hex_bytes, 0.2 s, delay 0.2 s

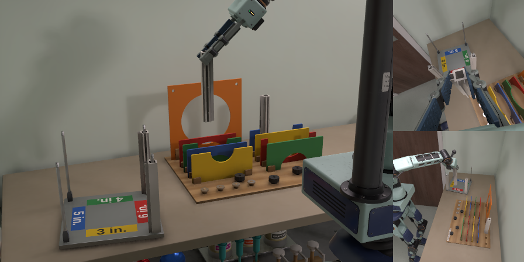R 20 267 1349, -69 72 -10, -16 -1 99, 29. Base. Camera 696, -1 33 94, 100 2 0

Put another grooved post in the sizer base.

800800800800800800FFF804862806
